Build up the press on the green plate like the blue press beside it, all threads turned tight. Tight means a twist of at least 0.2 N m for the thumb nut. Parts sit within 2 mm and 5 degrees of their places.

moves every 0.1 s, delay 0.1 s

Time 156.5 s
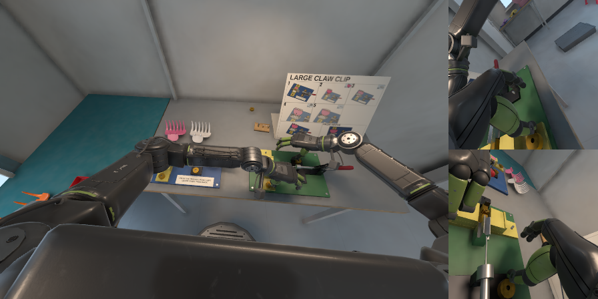C556 R570640336476596513417472549067t519509625i524592625m506591625r490540566l478539559e623583251 L560640297528596498404528509067t513490624i524408625m506408625r490460566l478461560e448593303 E505556

R513499493t495491499 L485500498t504509500
R511499489t499489499 L485499503t500511500
R506499487t503489500 L489498508t497510500
R500499486t506490500 L493498510t495507499
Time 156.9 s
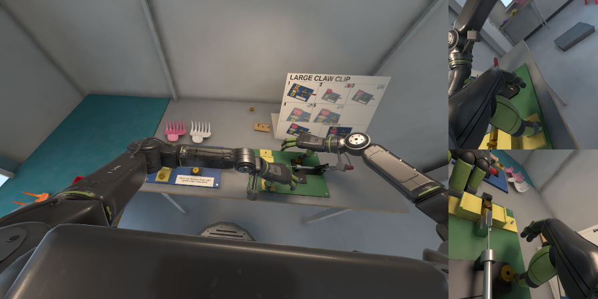C556 R576640334476596514417472548071t507505624i524592625m506591625r490540566l478539559e624582248 L554640296528596497404528508074t522497625i524408625m506408625r490460566l478461560e443594303 E505556

R494499487t508493500 L498499511t493504499
R491499491t509498500 L503499510t492500499
R488500496t507502501 L509500507t493497500
R486500501t505504501 L512500504t494495500
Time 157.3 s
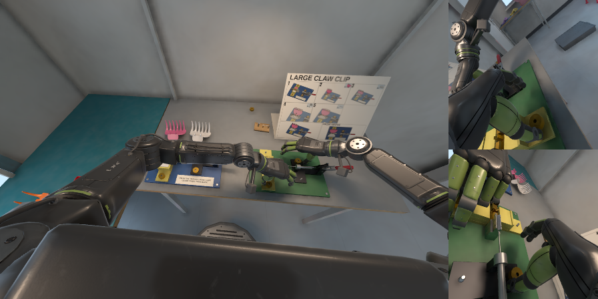C556 R574640330476596514417473548082t514495623i524592625m506591625r490540566l478539559e626581245 L554640301527596497404527508082t517505624i524408625m506408625r490460566l478461560e442591304 E505556

R487500506t502506501 L514499499t495492501
R490500509t499508501 L514500493t499491501
R496499511t497508501 L510500488t502492501
R499499512t494509501 L505500486t505493501
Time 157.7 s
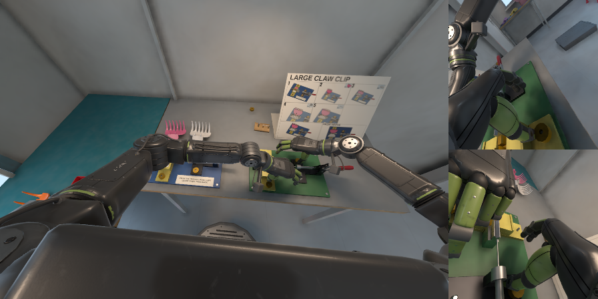C556 R569640333476596513417473549080t522497624i524592625m506591625r490540566l478539559e624582247 L560640301527596498404527509076t507500624i524408625m506408625r490460566l478461560e448591304 E505556

R505499511t491507500 L499500486t508497501
R510499509t489503500 L494500486t509500501
R513499504t489498499 L490500489t510504500
R515498498t491494499 L486500493t509508500
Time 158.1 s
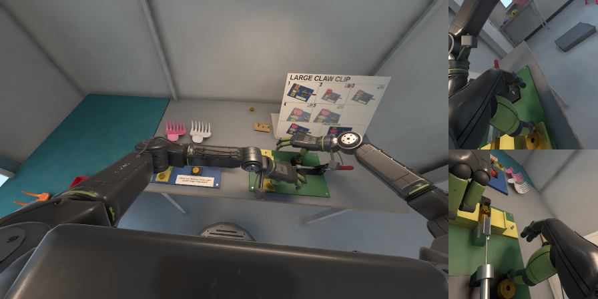C556 R571640337476596513417472549066t517510625i524592625m506591625r490540566l478539559e622584250 L560640296528596498404528509066t512489625i524408625m506408625r490460566l478461560e448593303 E505556

R513498493t494492499 L484500498t505510499
R511499489t498490499 L485500502t502513499
R506499486t502490500 L487499508t497511499
R502499485t505492500 L490498511t495509499
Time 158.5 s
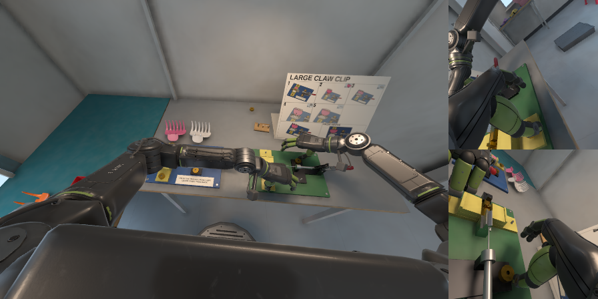C556 R576640334476596514417472548072t506504623i524592625m506591625r490540566l478539559e624583248 L554640296528596497404528508074t522498624i524408625m506408625r490460566l478461560e443594303 E505556

R500498487t507495500 L493498509t494504500
R501499490t507499500 L494499506t495500500
Rt504502501 Lt497496501e499494504
R500499498t502503501 Lt499495500
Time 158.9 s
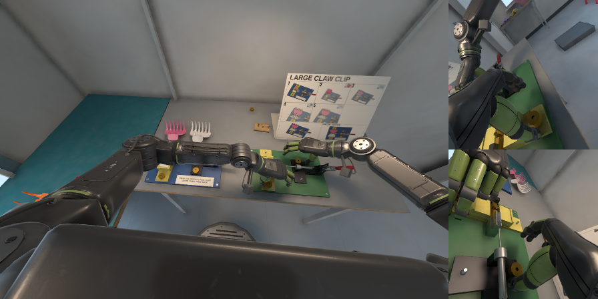C556 R577640330476596514417472548079t513498624i524592625m506591625r490540566l478539559e626581244 L552640300528596497404528508080t516504624i524408625m506408625r490460566l478461560e440592304 E505556

Rt501503501
Lt500498500
Rt500506500i500493500m500494500 Lt500493500i500506500m500506500
R500499499499500498500t500511500i500487500m500488500 L498499499500500502500t500486500i500512500m500512500
R501499499499500496500t500511500i500487500m500488500 L496500499501500504500t500487500i500512500m500512500
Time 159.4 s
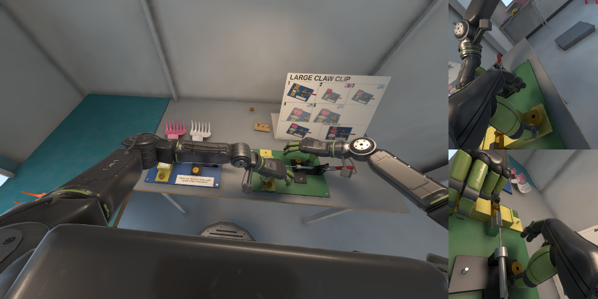C556 R577640330476596514417472548073t515502625i524590625m506590625r490540566l478539559e626580244 L551640300528596497404528508073t515497624i524409625m506409625r490460566l478461560e440590305 E505556

R502500498498500495500t500499500i500488500m500488500 L496500498501500505500t500501500i500512500m500512500
R502500498497500495500i500488500m500488500 L496499498501500506500i500512500m500512500
R503500499496500494500t499504500i500499500m500499500 L496500498501500507500t500496500i500501500m500501500
R503501498496500494500t500521498i499495499m500495498r500500498l501500499 L495501498500500507500t501479498i499505499m500504498r500500498l501500498
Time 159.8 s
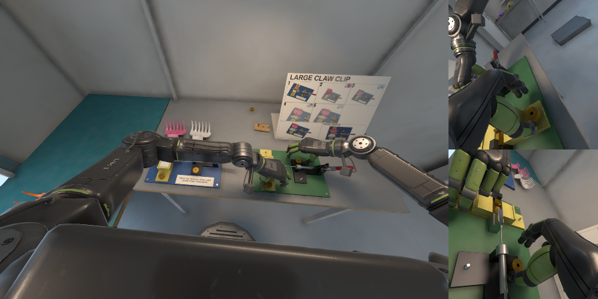C556 R578640329482598510415479549053t515506625i524573625m506574625r490540566l478539559e626579245 L550640300520598499402520509052t515493624i524425625m506425625r490460566l478461560e441589306 E505556

R502501498497500494500t500503500i500497500m500496500r500499500l501500500e501494506 L495502498500500507500t503462493i498511497m499511496r500500497l501500497
R503502498497500494500t500509499m500496500r500500501 L495502499501500507500t500494500i500505500m500504500r500500501l501500500
R503502499497500494500t500501500i500500501m500500501r500500501l500500501 L497501498501500506500t500506501i501501501m500501502l500500502
R503503498497500494500t501520497i499494499m500494498r500501498l500500499 L499501497500500505500t500493499i501500500m500499501r500500501l500500501
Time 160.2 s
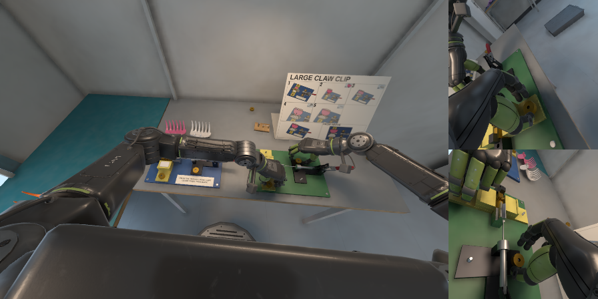C556 R580641329490599506414488550039t515516624i523569625m506570625r490540566l479539559e627577247 L547642300510599499401511509027t516476623i522434624m506433623r490460564l479461558e443586307 E505556

R502502499497500495500t500504500i500499500m500499500r500500499l500500501 L498502498500500505500t502473492i499511497m500511496r500500497l500500498
R501501499498500496500t500503501 L496502499501500504500t504459484i498518494m499518493r500500497
R499500499499500498500t500507499i500496499m500498500l500501500 L497500499501500503500t500497500i500499501m500500501r500500501l500500501
R500499499499497498500t502522493i499489497m500489496r500500497l500500497 L499500499500498502500t500494499i500500501m500499501r500499499l500499499
